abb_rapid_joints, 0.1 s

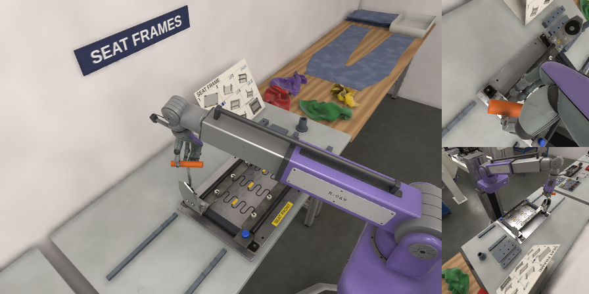R joints -12 101 218 -10 -101 92, 739 138 272, -6 46 -89, 13 -88 -46, 35, tips 15 22 122, 21 72 123, 4 72 123, -12 72 120, -27 75 108. Torso joints 716. Base. Camera 166 605 999, 47 -56 -68, -79 -61 -4
MoveAbsJ [-11.8,101.2,217.9,-9.5,-101.2,92.1], vmax, fine, tool0;
g_MoveTo 34.9;
Set_thumb [14.9,22.4,122.1];
Set_index [20.7,72.2,122.7];
Set_middle [4.1,72.4,123.0];
Set_ring [-12.0,72.5,119.8];
Set_little [-26.9,74.9,107.6];
Set_torso [716.1];
Set_base [0.0,0.0,0.0];

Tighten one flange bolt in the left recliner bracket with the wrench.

MoveAbsJ [-11.7,101.1,221.3,-8.5,-105.5,120.1], vmax, fine, tool0;
g_MoveTo 34.8;
Set_thumb [15.0,22.4,122.0];
Set_index [20.9,72.0,122.7];
Set_middle [4.1,71.7,122.9];
Set_ring [-12.0,72.6,119.9];
Set_little [-28.0,74.8,107.6];
Set_base [-0.2,0.0,0.0];
